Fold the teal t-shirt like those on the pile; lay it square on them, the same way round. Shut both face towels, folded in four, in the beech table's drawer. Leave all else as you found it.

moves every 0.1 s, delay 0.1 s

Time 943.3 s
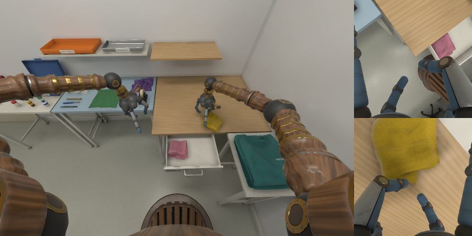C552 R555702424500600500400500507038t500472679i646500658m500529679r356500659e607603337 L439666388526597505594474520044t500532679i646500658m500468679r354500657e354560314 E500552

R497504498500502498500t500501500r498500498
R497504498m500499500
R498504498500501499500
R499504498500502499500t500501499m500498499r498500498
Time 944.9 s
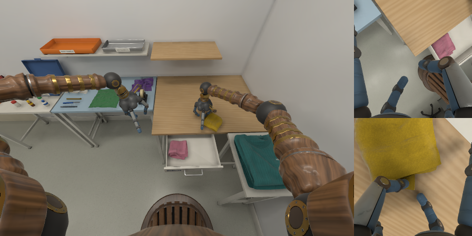C552 R553711423506600499401506513034t500473679i646500658m500527679r357500660e601606339 L440666388526597505594474520044t500532679i646500658m500468679r354500657e354560314 E500552

R503504499
R502502499
hold
hold
hold
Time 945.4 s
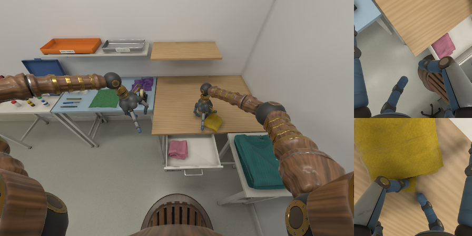C552 R554713423506600499401506513033t500474679i646500658m500526679r357500660e601607338 L440666388526597505594474520044t500532679i646500658m500468679r354500657e354560314 E500552

R500501498
hold
R501501499
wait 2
R501502498t500501500r497500498
Rt500504498i498500502m500495498r499500499
Rt500507497i494500505m500490496r502500502
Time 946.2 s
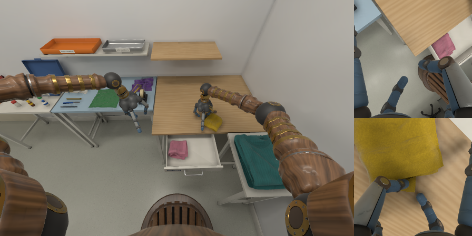C552 R554713423506600499401506513032t500474679i646500658m500526678r356500659e600607338 L440666388526597505594474520044t500532679i646500658m500468679r354500657e354560314 E500552

R501501499t500512494i493500506m500483492r507500506
Rt500514493i492500506m500481489r508500506
R500500499t500509495i492500506m500488493r508500506
Rt500503499i492500506m500496498r508500506
